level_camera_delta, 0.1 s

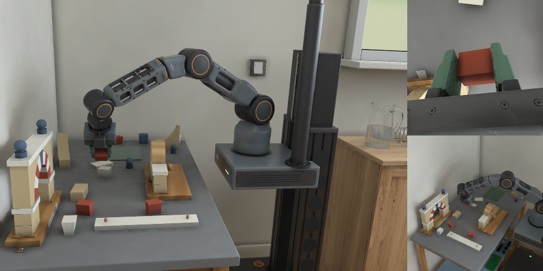R -315 386 1209, -8 91 41, 98 1 17, 40. Base. Camera 510, 1 25 97, 100 -5 0

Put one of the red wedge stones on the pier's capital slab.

R558487476530500504461 B500500500
